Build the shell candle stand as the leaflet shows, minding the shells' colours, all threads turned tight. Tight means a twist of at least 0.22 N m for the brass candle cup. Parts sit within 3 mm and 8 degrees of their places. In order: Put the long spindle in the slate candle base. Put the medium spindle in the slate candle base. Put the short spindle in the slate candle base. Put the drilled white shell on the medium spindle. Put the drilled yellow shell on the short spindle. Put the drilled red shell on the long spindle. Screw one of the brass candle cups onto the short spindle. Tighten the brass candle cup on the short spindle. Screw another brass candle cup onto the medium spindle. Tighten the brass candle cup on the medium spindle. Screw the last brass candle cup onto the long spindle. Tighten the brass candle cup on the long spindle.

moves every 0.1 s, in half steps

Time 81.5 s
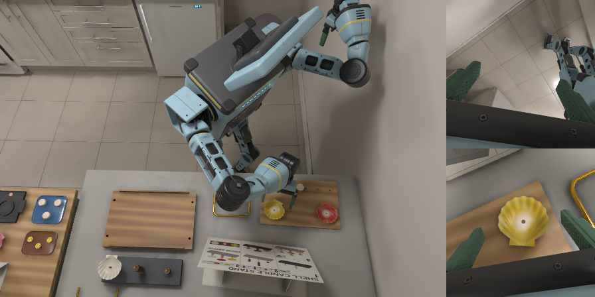C563 R550826345485583447404501528110e502749332 L612753513500600500427500432110e618729443

R497512494497500500500
R495526488496500501500
R495540486493500504500
R496548484491500502500
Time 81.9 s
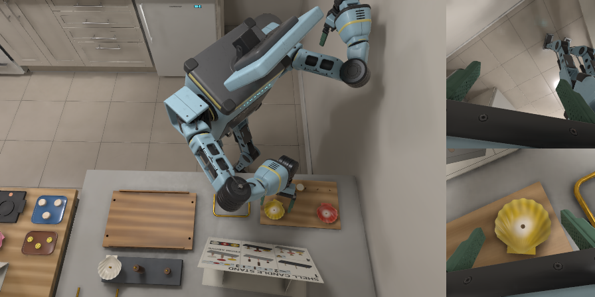C563 R549832343484581443404500528110e503752333 L612753513500600500427500432110e618730443

R498544491
R497530497
R499514499
hold
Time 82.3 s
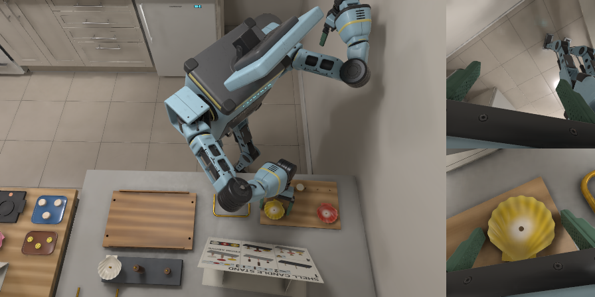C563 R549838342484580442404501528110e504757333 L612753513500600500427500432110e618730443

hold
R501500501500500500497
hold
R500500500500500500497
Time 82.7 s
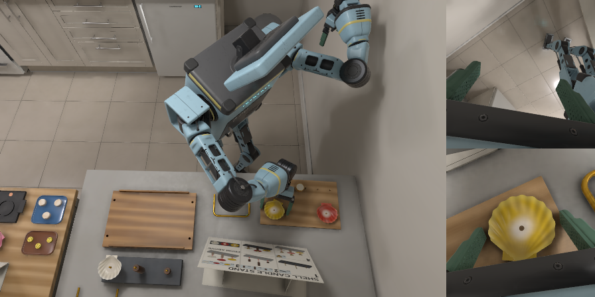C563 R549838342484580442404501528104e504757334 L612753513500600500427500432110e618730443

hold
R500500500500500500497
hold
R500500500500500500497
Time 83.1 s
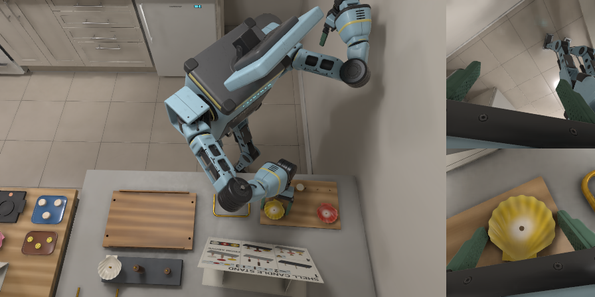C563 R549838342484580442404501528098e504757334 L612753513500600500427500432110e618730443

Re504494502
R500500500500500500497
hold
R500500500500500500497
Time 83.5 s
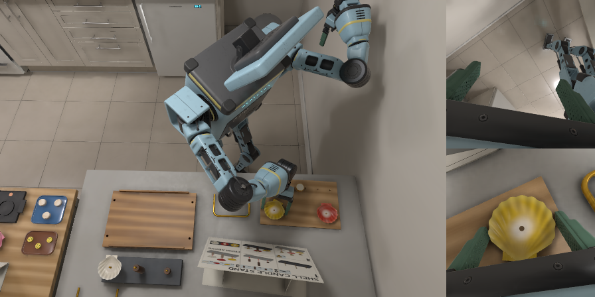C563 R549838342484580442404501528092e504756334 L612753513500600500427500432110e618730443

hold
R500500500500500500497
hold
R500500500500500500497
hold
R500500500500500500497
hold
R500500500500500500497
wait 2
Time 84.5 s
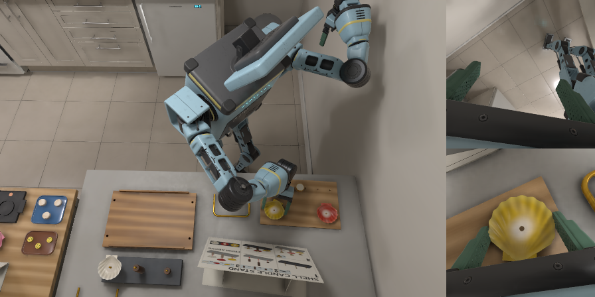C563 R549838342484580442404501528089e504756334 L612753513500600500427500432110e618730443

R500484500
R500462500
R496434498
R493412498500498500500
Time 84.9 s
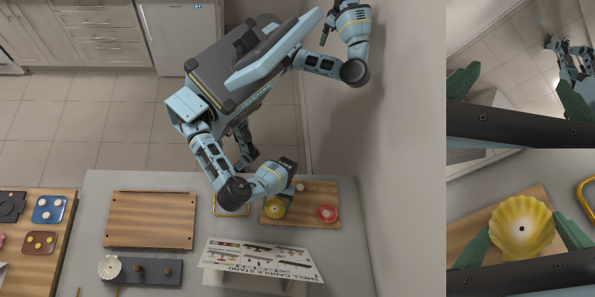C563 R549830342484580442404501528089e502751333 L612753513500600500427500432110e618730443

R490398495500496500500e471432489
R486396494500496500500e468430492
R485394492499496501500
R481398491500494503500
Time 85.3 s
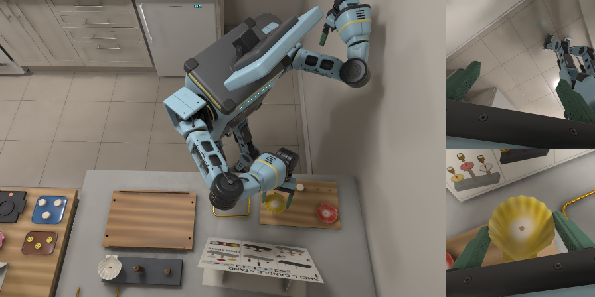C563 R547811341486580442403502525089e495737330 L612753513500600500427500432110e618730443

R468402486501494501500
R451414479500494500500e425434492
R429436470500492500500e410436496
R415460464500490500500e390462492
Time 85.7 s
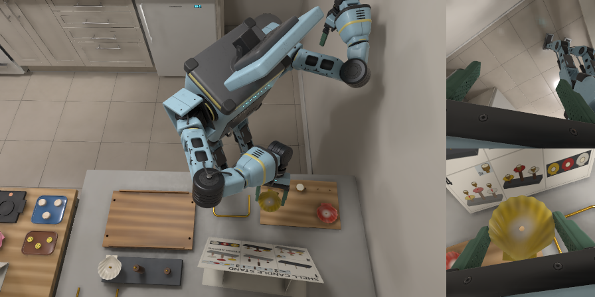C563 R536790336489580441402501519089e480724329 L612753513500600500427500432110e618729443

R410482455500492500500e377496488
R413490447500492500500e374512493
R422500436500492503500e378528498
R434496425499492501500e382540505
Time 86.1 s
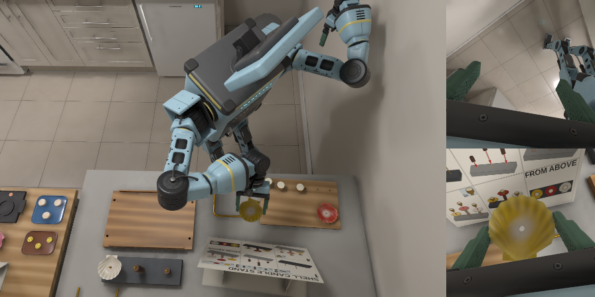C563 R519788327493580441401501513089e453726327 L612753513500600500427500432110e618730443

R431494422500492500500
R424498426500492500500
R417496433499492501500
R412496442499494501500
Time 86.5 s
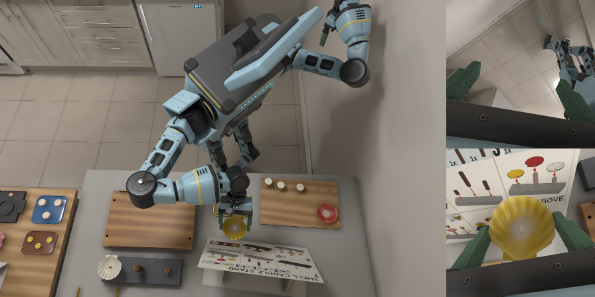C563 R504787311496580440400501507089e427737332 L612753513500600500427500432110e618730443

R409498451500494500500
R404500458499492499500
R401500466497492500500
R398500474499494501500e421580580
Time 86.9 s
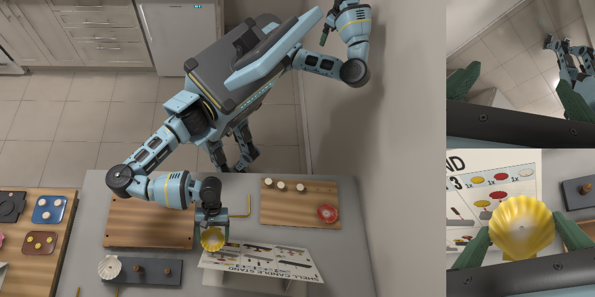C563 R481786300500580440400501501089e405751346 L612753513500600500427500432110e618729443

R396502484500494500500e433584586
R396504493500492500500e444582592
R397506503499492501500e455576596
R398508507499492501500
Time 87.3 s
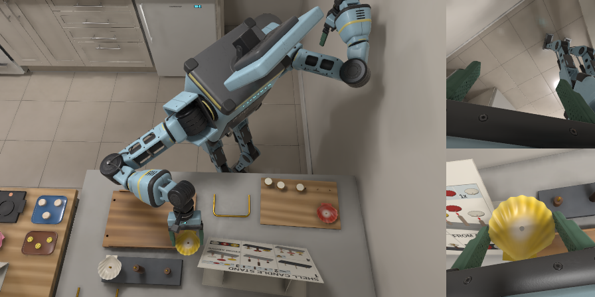C563 R458787298503580440400501496089e393769366 L612753513500600500427500432110e618729443

R405524503500490500500
R413542493501490501500e481544583
R430566486500490500500e488534570
R447584484500492500500e493528558
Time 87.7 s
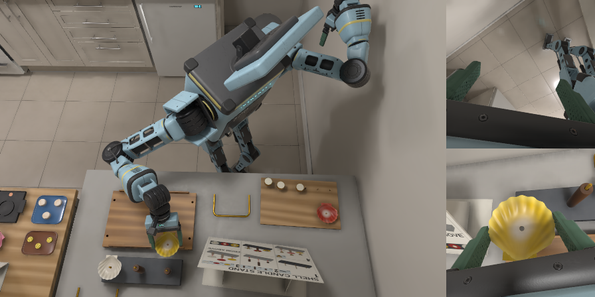C563 R441794297506580441401500489089e388779384 L612753513500600500427500432110e618730443

R462594486499492501500e499528547
R475594490499494501500e503522533
R486574494500496500500e500512521
R493550498e502510511
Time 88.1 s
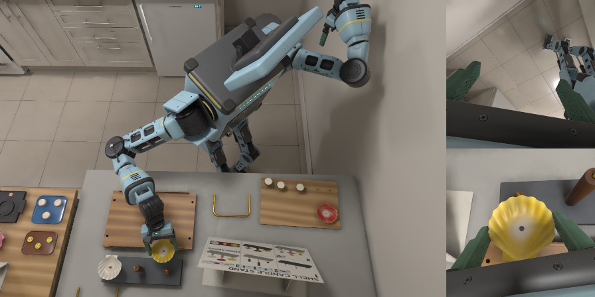C563 R434814294509580441401500484089e388783391 L612753513500600500427500432110e618730443

R497522500500498500500
hold
R500502500
hold
